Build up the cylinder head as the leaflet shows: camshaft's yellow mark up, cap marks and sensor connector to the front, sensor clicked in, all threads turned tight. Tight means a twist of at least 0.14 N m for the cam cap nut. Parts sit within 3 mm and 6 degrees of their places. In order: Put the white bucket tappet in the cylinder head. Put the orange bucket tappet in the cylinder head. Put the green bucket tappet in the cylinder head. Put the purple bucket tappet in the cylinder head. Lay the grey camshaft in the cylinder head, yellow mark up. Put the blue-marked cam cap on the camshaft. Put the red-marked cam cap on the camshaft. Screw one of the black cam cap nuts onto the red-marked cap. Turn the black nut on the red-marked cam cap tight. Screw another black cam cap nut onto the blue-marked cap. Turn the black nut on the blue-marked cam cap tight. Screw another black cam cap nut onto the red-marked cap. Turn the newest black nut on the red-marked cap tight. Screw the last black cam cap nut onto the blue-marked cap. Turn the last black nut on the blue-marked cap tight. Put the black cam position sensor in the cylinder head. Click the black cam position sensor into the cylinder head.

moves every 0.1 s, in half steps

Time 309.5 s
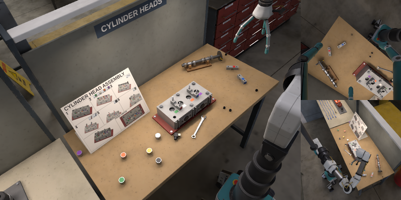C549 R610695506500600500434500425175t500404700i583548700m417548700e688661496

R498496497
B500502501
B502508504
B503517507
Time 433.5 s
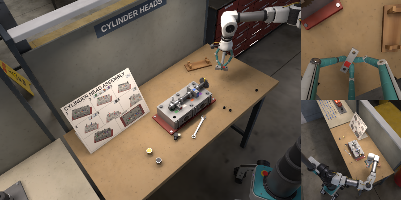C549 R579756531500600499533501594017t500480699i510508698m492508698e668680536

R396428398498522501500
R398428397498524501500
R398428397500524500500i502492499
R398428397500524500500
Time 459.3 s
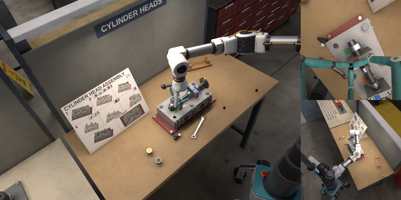C549 R509754455500600500543500591008t500490666i510505667m491505667e592682488

R502498496501642502500
R502496496503640501500
R501496497503640501500
R501496497500640500500
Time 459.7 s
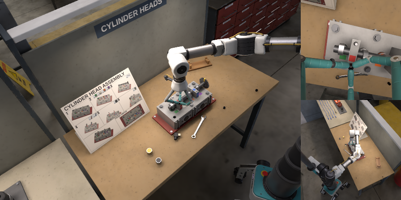C549 R509754455500600500596500528008t500490666i510505667m491505667e593684487

R502496496500640500500e500516491
R502496496500640500500
R502496496501640502500
R502496496501642502500
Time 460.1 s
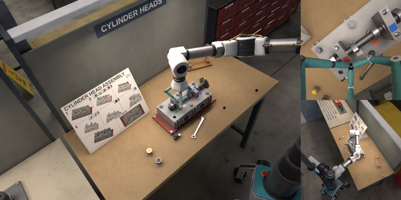C549 R509754455500600500584500446008t500490666i510505667m491505667e593687486

R502498496501642502500
R502498496500640500500
R501496497500640500500
R501496497500640500500
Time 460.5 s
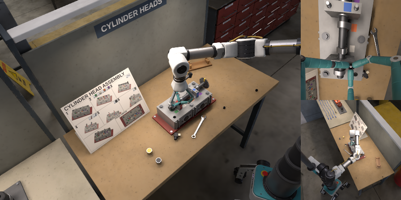C549 R509754455500600500515500401008t500490666i509505667m491505667e593689486

R502496496500640500500e499518487
R502496496500640500500
R502496496500634500500
R502498496502594499500
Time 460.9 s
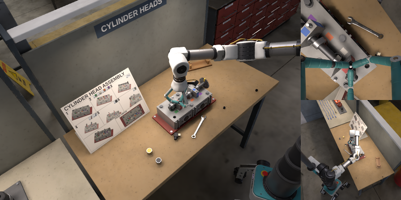C549 R509754455500600500438499421008t500490666i509505667m490505667e594692484

R503496498502548499500
hold
hold
hold
Rt500505497i493496495m508496496
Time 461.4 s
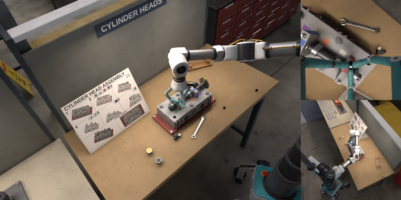C549 R509754455500600500429500429008t500490666i509505667m490505667e594693484

R502496496500494500500t500502499i497499499m503499499
R502496496500480500500t500499500i501500500m500500501
R501496497500458500500t500499500i501500500m499500500
R501498497501424502500t500498500i502501500m499501500
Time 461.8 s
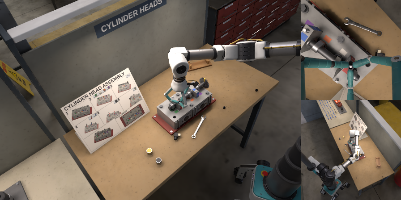C549 R509754455500600500441500419012t500488667i510506667m489505668e593692484

R501498497501392502500t500498500i502501500m498501499
R502498499500372500500t500495500i504502500m496503500
R502498499500364500500t500495500m496503499
R502498499500360500500t500497500m498502500
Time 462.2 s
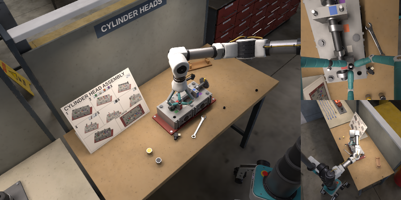C549 R509754455500600500513500401022t500482667i514508667m485509667e593690485

R502498496500360500500i501501500e498490504
R501498497500360500500t500501500
R501498497500360500500
R501496497500360500500
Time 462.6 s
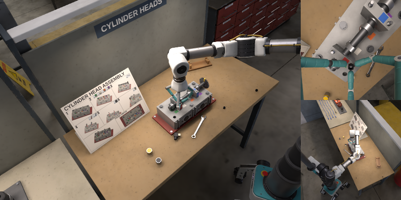C549 R509754455500600500583500444022t500483667i515509667m485509668e593687486

R502496496500360500500
R501498497500360500500
R502498499500360500500
R502498499500362500500
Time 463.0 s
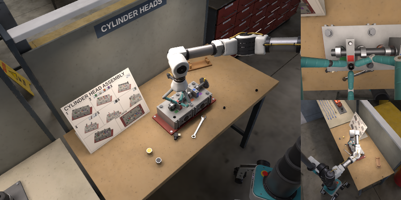C549 R509754455500600500597500525022t500483667i515509667m485509668e593685487

R502498499500362500500e501496502
R501498497500360500500
R501496497500360500500
R501496497500360500500
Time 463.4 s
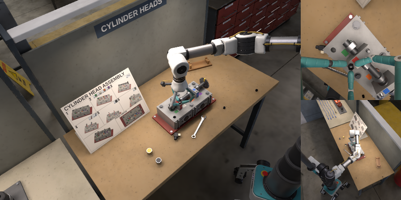C549 R509754455500600500546500589022t500483667i515509667m485509668e592683487

R502496499500360500500
R502498496500360500500
R502498496500360500500
R502498496500360500500
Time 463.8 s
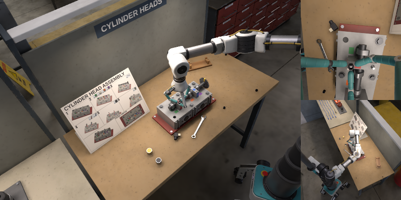C549 R509754455500600500464500593022t500483667i515509667m485509668e592681488

R501498497500360500500
R501498497500362500500
R501498497500368500500
R502498499500408500500
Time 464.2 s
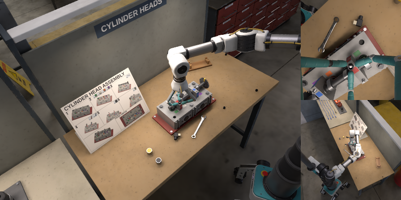C549 R509754455499600500408499538022t500483667i515509667m485509668e592679489

R501496497500452500500
hold
hold
hold
R503498498t500502501i498498500m503499500
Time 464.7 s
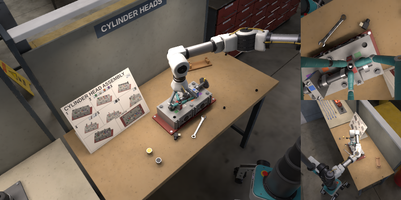C549 R509754455500600500404500526022t500483667i515509667m485509668e592679489

R503498498500502500500t500504501i496497500m504498500
R503498498500504500500t500505500m504497500
R501498497500508500500t500505500i496498500m504497500
R501498497500518500500t500505500i496498500m504497500
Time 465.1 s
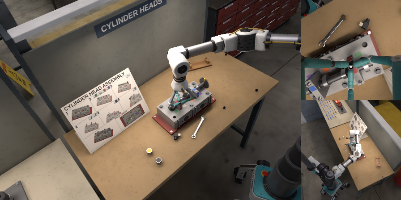C549 R509754455500600500404500528012t500488668i511506668m489506668e592679489

R501498497500534500500t500500499i499500500m501500500e499510494
R501498497500570500500t500503497i496498497m504498497
R501500497500604500500t500507495i492496495m507496495
R501498497500628500500t500509494i490495493m510494493
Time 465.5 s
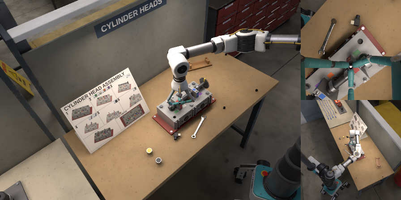C549 R509754455500600500421500561009t500489667i510505667m491506667e592680489

R502496496500636500500t500509495i490495494
R501496497500640500500t500508496
R501496497500640500500
R501496497500640500500
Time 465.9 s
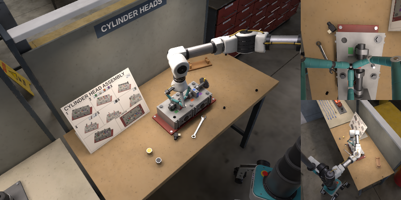C549 R509754455500600500491500600008t500490666i509506667m490505667e592681488

R501496497500640500500e502514495
R501496497500642500500
R501496497500642500500
R502496496500640500500
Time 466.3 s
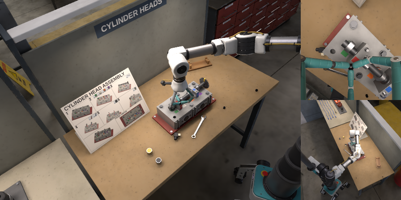C549 R509754455500600500569500572008t500490666i509506667m490505667e593684488

R501496497500640500500
R502496496500640500500
R502496496502640499500
R502496496502640499500e499514489
